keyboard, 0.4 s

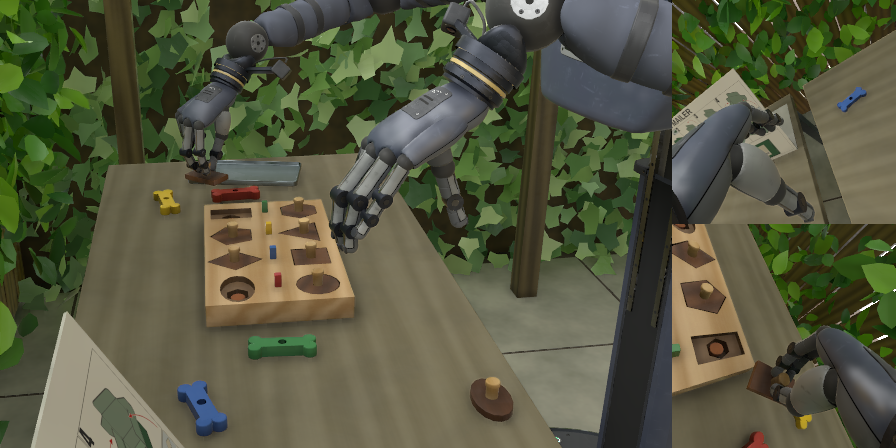R -216 500 1387, -6 100 -2, -64 -5 -77, 6, tips 16 37 124, 24 58 125, 6 58 125, -10 42 56, -22 41 51. L 63 322 737, 0 100 0, 95 0 32, 96, tips 15 12 123, 21 -106 124, 4 -106 125, -13 -107 122, -28 -104 102. Base. Camera 594, 0 40 92, 100 -1 0

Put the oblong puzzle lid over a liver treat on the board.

R> d29 f3 s46 q16 x6
